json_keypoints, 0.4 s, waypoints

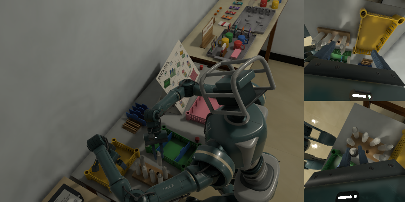R 325 172 153, -34 40 -85, 77 64 0, 23. L 478 316 197, -3 -26 -97, 100 -8 -1, 110. Base. Camera -150 789 1291, 43 -57 -70, -85 -52 -10
{"right": {"points": [365.3, 123.8, 255.6, 308.6, 158.8, 153.5, 341.6, 186.0, 153.5]}, "left": {"points": [480.9, 347.4, 312.9, 542.3, 311.4, 196.5, 412.7, 321.4, 197.5]}, "base": [0.0, 0.0, 0.000]}

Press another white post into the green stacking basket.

{"right": {"points": [309.8, 47.7, 260.0, 270.9, 98.2, 157.9, 288.4, 107.9, 158.0]}, "left": {"points": [480.8, 347.1, 313.0, 542.4, 311.4, 196.5, 412.7, 321.3, 197.5]}, "base": [-0.1, -0.1, 0.000]}
